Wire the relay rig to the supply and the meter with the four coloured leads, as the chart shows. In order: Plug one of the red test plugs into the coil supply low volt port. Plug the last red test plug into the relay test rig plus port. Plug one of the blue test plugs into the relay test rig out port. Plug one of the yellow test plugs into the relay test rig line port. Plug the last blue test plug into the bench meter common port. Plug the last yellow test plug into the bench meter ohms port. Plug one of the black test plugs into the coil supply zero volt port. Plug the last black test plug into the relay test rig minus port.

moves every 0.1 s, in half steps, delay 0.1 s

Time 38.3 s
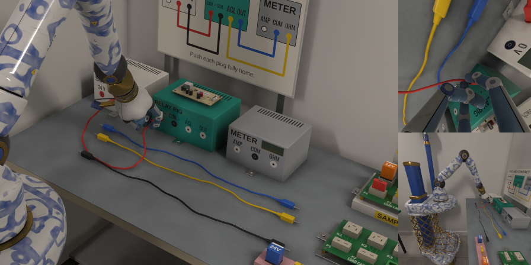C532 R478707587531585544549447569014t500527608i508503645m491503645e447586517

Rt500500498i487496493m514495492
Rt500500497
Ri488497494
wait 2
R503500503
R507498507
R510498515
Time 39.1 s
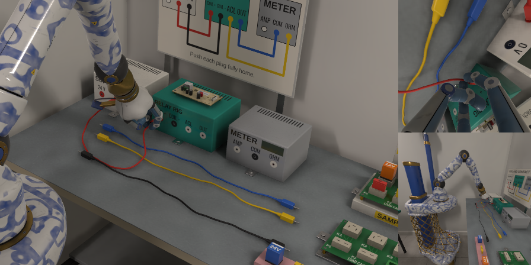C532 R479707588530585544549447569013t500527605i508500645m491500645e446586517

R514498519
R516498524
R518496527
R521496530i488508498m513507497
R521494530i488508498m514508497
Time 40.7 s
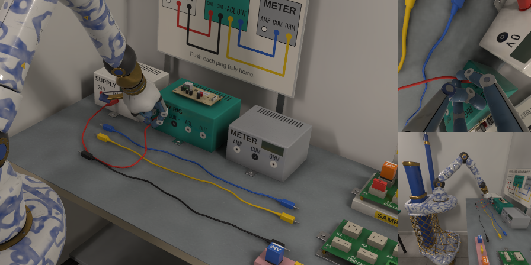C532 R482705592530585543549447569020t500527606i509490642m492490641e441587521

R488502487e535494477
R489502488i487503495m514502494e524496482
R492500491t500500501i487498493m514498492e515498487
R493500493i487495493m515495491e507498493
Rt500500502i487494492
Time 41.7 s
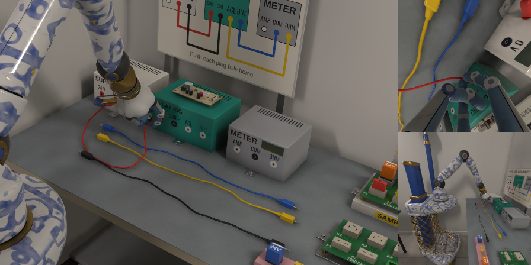C532 R479706589530585544549447569016t500527605i510502644m490502644e447586517

Ri508505499m492505499
Rt500500501i508507501m491507502
Ri505506502m494506503
Rt500500502m497505503
Rt500500502
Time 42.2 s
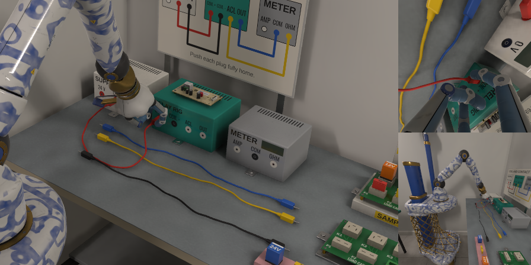C532 R479706589530585544549447569033t500527606i520510646m479510646e446586517

Ri500501501m501501501
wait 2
R499492496i499500500
R496484493500498500500
R491474490497484503500
R487466488493470504500
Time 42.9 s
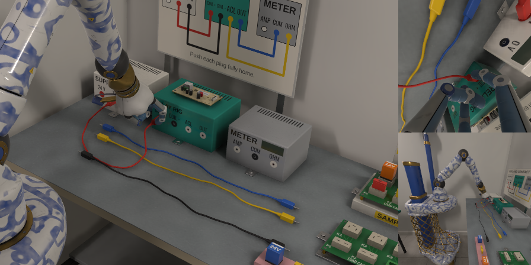C532 R478702588528585545546448572032t500527608i520511647m480511647e444583515

R478466490488456505500
R472470496487446506500
R470478500486442505500
R469488501486442502500
R465494509484442501500
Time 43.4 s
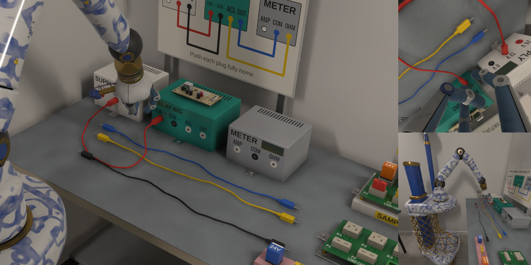C532 R470696587503591542507458590032t500527608i520511646m480511647e434580516

R465498512483442499500
R467504514485442498500
R466510517486442496500
R469520517488442495500
R472526514486442494500
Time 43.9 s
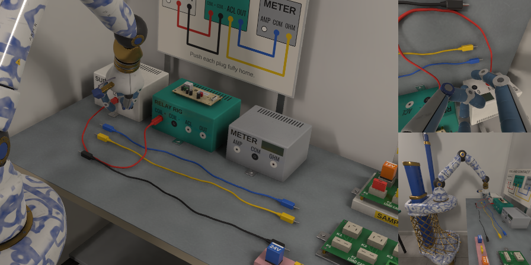C532 R460698590487596526456471585032t500527608i520511646m480511647e434585522

R478532512488442492500e498536537
R484536512489444491500e495538537
R488536511492454491500
R493532507495468494500
R494524503497482497500
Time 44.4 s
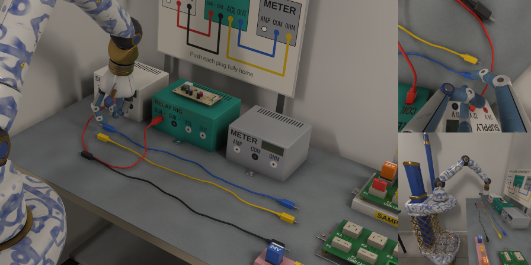C532 R456707592486598510421483558032t500527608i520511646m480511647e434594531

R496516501
R497508500
hold
hold
R502508509501500501500
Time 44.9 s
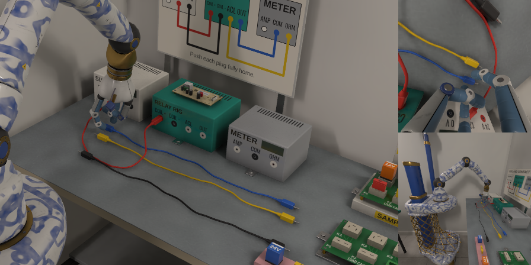C532 R455709593486599509419483556032t500527608i520511646m480511647e434595532

R503516519
R503520516
R501520507
R501512504
hold
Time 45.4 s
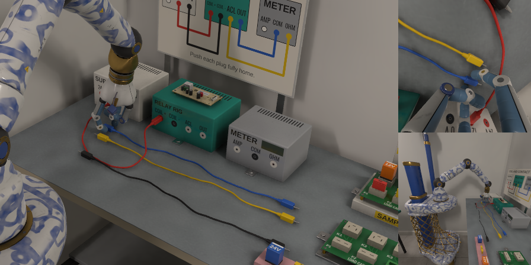C532 R456714596485598510419482556032t500527608i520511646m480511647e436600534

hold
hold
Ri492495501m508496500
Ri483490491m517491492
Ri483490491m517490491
Ri483491490m516490490
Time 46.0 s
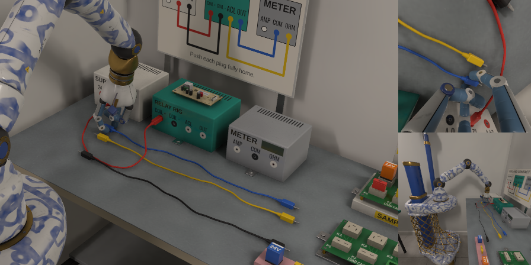C532 R456714596485598510419482556020t500527608i512505644m488506645e436600534

Ri482495489m518494489
Ri481498489
Rm518498490
Rt500500498
Rt500500497i482499490
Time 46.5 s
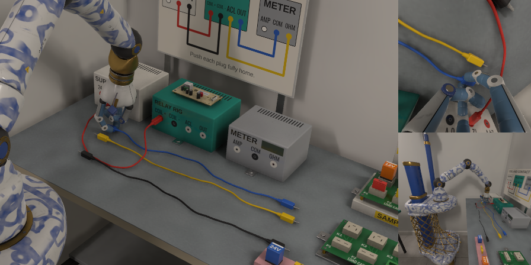C532 R456714596485598510419482556018t500527607i511501642m488501643e436600534

hold
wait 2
R500482500
R503460497500502500500
R511438488501516501500
R522426480504534502500
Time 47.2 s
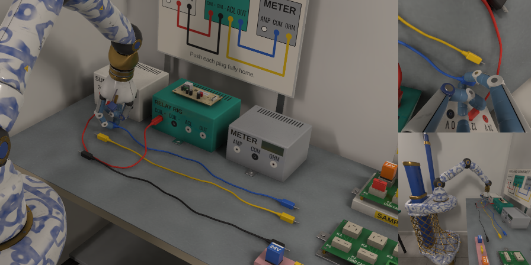C532 R456708595485598510420482558018t500527605i511501642m488501643e435595531

R542436466505552503500
R557456452505562506500e499458460
R567478446505566506500
R571492445505566503500
R571498445507566502500
